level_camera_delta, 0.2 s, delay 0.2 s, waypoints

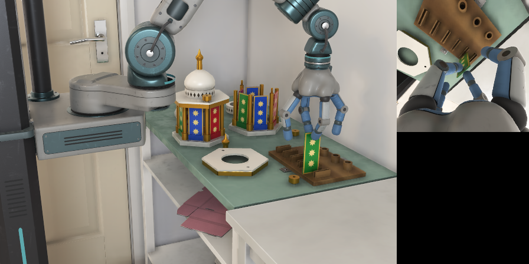R 275 421 1219, -1 100 0, 29 0 -96, 8, tips 0 -14 158, 64 0 158, 0 13 158, -64 0 157. Base. Camera 1304, 0 33 95, 100 1 0

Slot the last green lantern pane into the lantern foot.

R500500500500500500492t500504500i499500500m500495499r500500500 B500500500
